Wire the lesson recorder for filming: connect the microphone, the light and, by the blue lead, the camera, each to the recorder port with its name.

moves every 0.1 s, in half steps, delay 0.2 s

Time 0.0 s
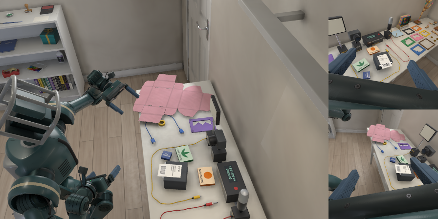C543 R427745435525539589591460492110e400790353 L445736519577540450443508418110e382775585

hold
B504498501
B515492504
B529484508
B540478511
B547474513
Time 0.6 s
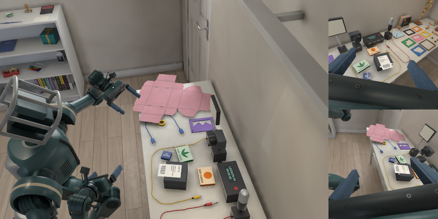C543 R431745434524539589591460493110e403790352 L448736518578539451444508418110e384775585

B548474513
B544476512
B535481510
B523488506
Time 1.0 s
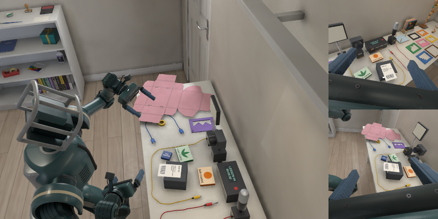C543 R454745428521539590592460496110e427790346 L468736513579540454447508416110e400775577

hold
hold
hold
hold
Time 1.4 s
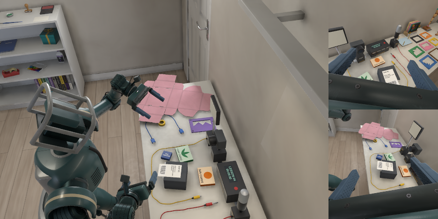C543 R463745426519539590592460498110e441790342 L476736511580540455448508415110e409775573

hold
hold
hold
R500506500 L500506500
R500520500e498520501 L500520500e500520500
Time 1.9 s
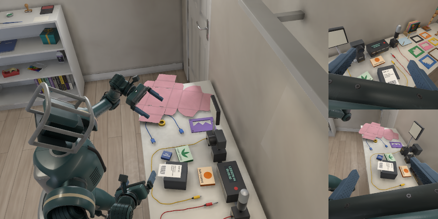C543 R462745426519539590592460498110e440790342 L475736511580540455448508415110e408775573

R500536500e500536500 L500536500e500536500
R500546500e498546501 L500546500e498546501
R500548500e494548501 L500548500e495548499
R500544500e496544500 L500544500e497544499
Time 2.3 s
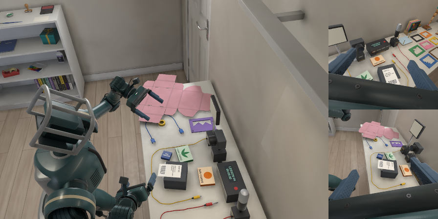C543 R462750426519539590592460498110e439795343 L475741511580540455448508415110e408779573

R500534500e506534499 L500534500e503534501
R500518500e512518497 L500518500e508520502
hold
hold
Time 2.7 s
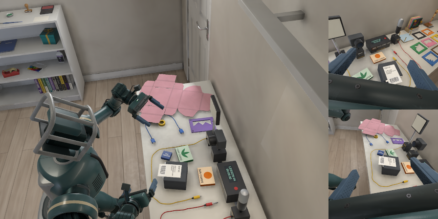C543 R462759426519539590592460498110e439804343 L475750511580540455448508415110e407789573

hold
hold
L514516484502494503495
L526534466503488510486
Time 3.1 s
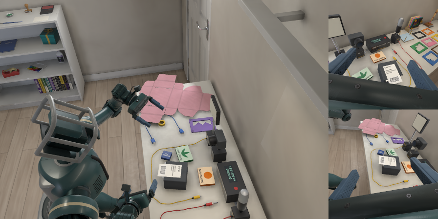C543 R462760426519539590592460498110e440805342 L475750511580540455448508415110e408789573

L537550449506484513500
L544560441507480515487
L546564437505478516500e586508445
L547566434505476516491
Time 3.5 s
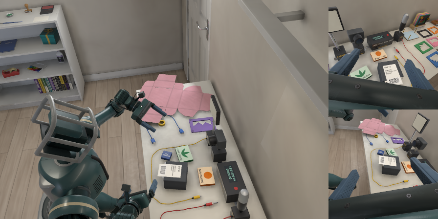C543 R462760426519539590592460498110e440805342 L480757505581545462454507411096e415788571

L547566434505476516500
L545564435503478517491
L546564437503478517500e558488441
L548564436503478517492e554464453
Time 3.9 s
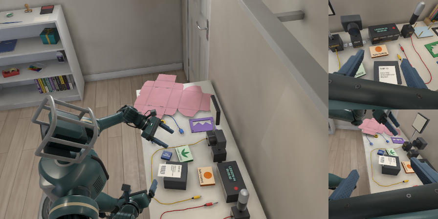C543 R462760426519539590592460498110e440805342 L491771491580556478470505405078e433790558

L546564437501478518500e551456453
L546564437500478516491e547466446
L547564439499480517500e542468439
L547564439499480517492e537486430
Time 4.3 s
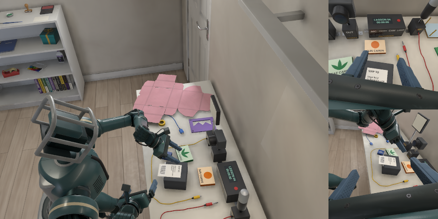C543 R462760426519539590592460498110e440805342 L501785477574567491485503401062e446784546

L546564437498480515500e533492424
L545566435497480514494e529490421
L546564437496480512500e523496418
L546564437496482509500e516510411
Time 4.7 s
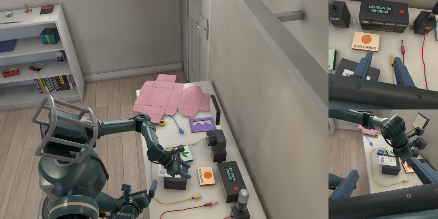C543 R462760426519539590592460498110e440805342 L512799464566575502501502400045e455780530

L546564437497484507500
L544562438498486504497
L537550449498488501500e499500426
L527538463497492499500e500490446
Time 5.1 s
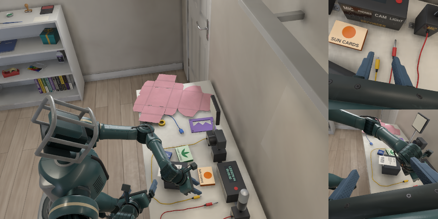C543 R462760426519539590592460498110e440805342 L522813450559580510515501401039e458780511

L515520482497496499500e501490474
hold
hold
hold
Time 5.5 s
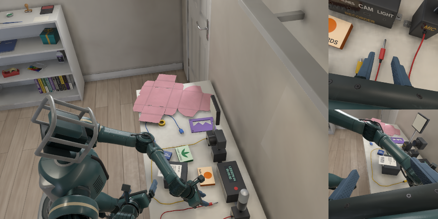C543 R462760426519539590592460498110e440805342 L528821442558580514522501402036e459779498

hold
L508518502500502500496
L516536504500504500492
L518546506500506500500
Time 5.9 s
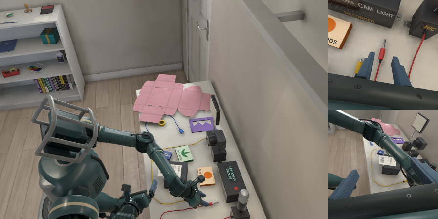C543 R462760426519539590592460498110e440805342 L528821442558580513522500402036e459779499

L518544506500506500500
L515536505
L510526501
hold
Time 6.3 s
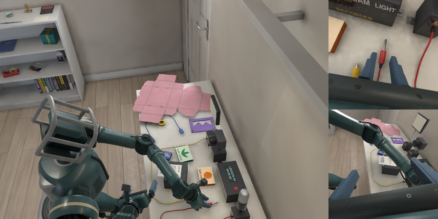C543 R462760426519539590592460498110e440805342 L532830443559580511518500402028e458783498

L501506502
L501506502500500500472
hold
hold
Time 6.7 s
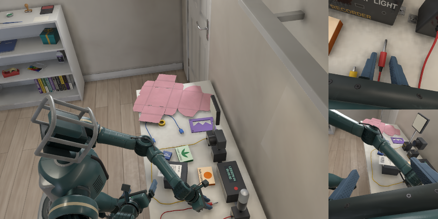C543 R462760426519539590592460498110e440805342 L533833443559580511518500402028e457784497

hold
hold
hold
hold
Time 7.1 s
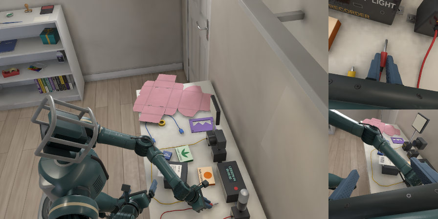C543 R462760426519539590592460498110e440805342 L533833442559580510517499402012e457784497

hold
L499480510
L496450516
L496422524
L493418539498502501500
L492442568
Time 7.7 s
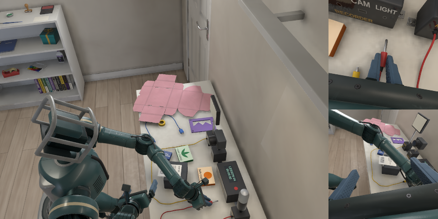C543 R462760426519539590592460498110e440805342 L533828444559580511518500402012e458782500

L492474591501502502500
L494500602501504502500
L495514604500506500500
L494532597
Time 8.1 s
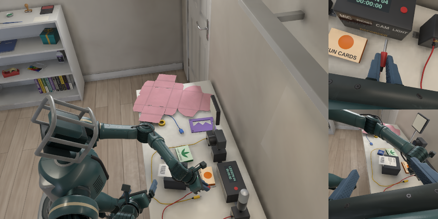C543 R462760426519539590592460498110e440805342 L531816458559580510517500401012e459777515

L497544584500502500500
L508544556501502502500
L520532530
L519518512
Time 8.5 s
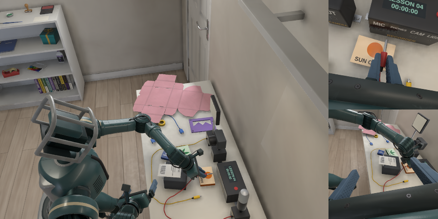C543 R462760426519539590592460498110e440805342 L530821479559580508513500401012e453781534

hold
L500500500
hold
hold
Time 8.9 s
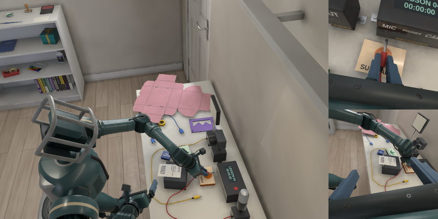C543 R462760426519539590592460498110e440805342 L533826483559580508513500401012e452782535

hold
hold
L515498502
L526496505
L524498504
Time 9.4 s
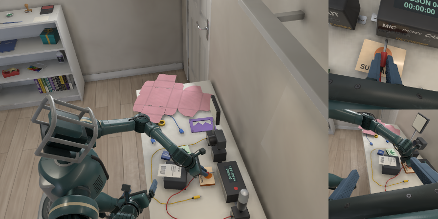C543 R462760426519539590592460498110e440805342 L533826483559580508513500401012e452782535

L515500502
L513500502499500498500
L512498500
L510502501
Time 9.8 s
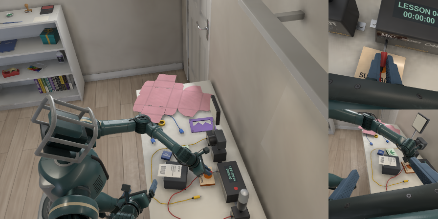C543 R462760426519539590592460498110e440805342 L537826484559580508513500401012e453782533

L508500502
L505500501
hold
hold
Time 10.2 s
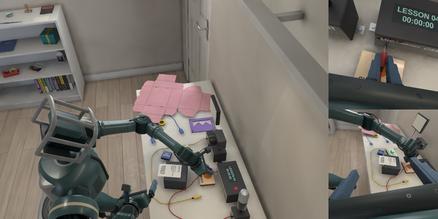C543 R462760426519539590592460498110e440805342 L539825484559580508513500401012e454782532

L512500500
L520500502501500497500
L525502503
L525500503
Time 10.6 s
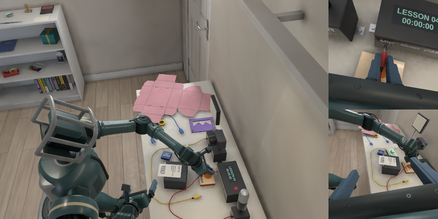C543 R462760426519539590592460498110e440805342 L541825484559580508513500401012e454781531

L530500503
L531500505
L521500504500500496500
hold
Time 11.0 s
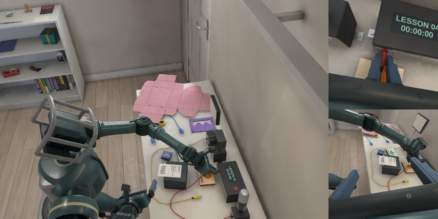C543 R462760426519539590592460498110e440805342 L544825485559580508514500401012e455781528

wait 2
L508500502501500497500
L497500499
L496500500500500500500
hold
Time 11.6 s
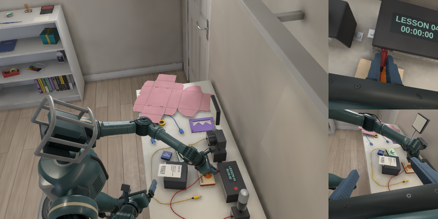C543 R462760426519539590592460498110e440805342 L544825485559580508514500401012e455781528

hold
hold
L497500499500500500507
L500500500500500500514
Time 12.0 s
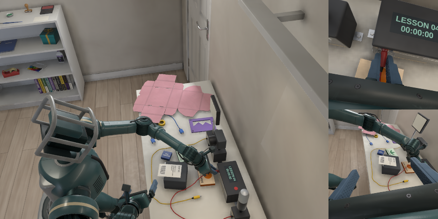C543 R462760426519539590592460498110e440805342 L544825485559580508513500401012e455781528

hold
hold
hold
hold
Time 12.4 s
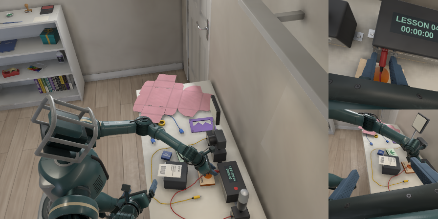C543 R462760426519539590592460498110e440805342 L544825485559580508513500401026e455781528

hold
L485480498
L467456492
L456440478501496497500
L450442460501492495506
L446462442503488489500
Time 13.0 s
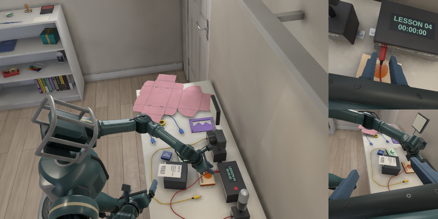C543 R462760426519539590592460498110e440805342 L540819483559580508514500401026e455779531

L441484426504484484509
L439498415505482481500
L441502414504482479500e517490436
L445518421505484481500e518472430
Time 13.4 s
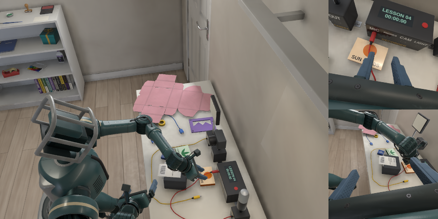C543 R462760426519539590592460498110e440805342 L527812469566574516523500403037e456778527

L453536435505486485500e516468430
L469550456504490491500e510474443
L484548477e505482462
L495530491e501494483
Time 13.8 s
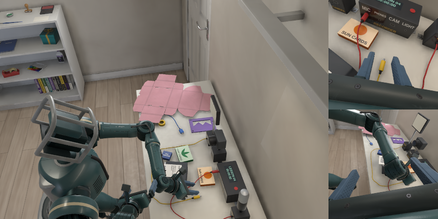C543 R462760426519539590592460498110e440805342 L516818453572565526534500406037e460774513

Le500502496
hold
hold
hold
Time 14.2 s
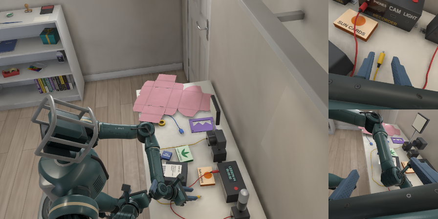C543 R462760426519539590592460498110e440805342 L515824452572564527535500406037e460772507

L511524503500500500493
L520544506500500500491
L520546506
L515534505
L508520502
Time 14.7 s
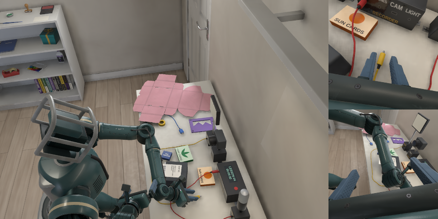C543 R462760426519539590592460498110e440805342 L517829452572564527535500406028e460774507

hold
hold
L500502500500500500472
hold
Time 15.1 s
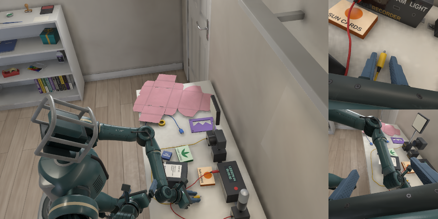C543 R462760426519539590592460498110e440805342 L519833453572564527535500407027e459777506

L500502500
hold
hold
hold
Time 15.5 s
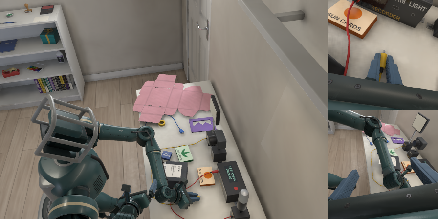C543 R462760426519539590592460498110e440805342 L519833453572564527535500406013e459777506

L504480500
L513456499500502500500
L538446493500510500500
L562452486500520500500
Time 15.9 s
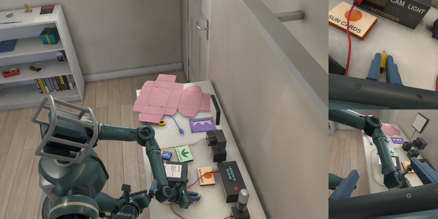C543 R462760426519539590592460498110e440805342 L520830453572564527535500406012e459776506

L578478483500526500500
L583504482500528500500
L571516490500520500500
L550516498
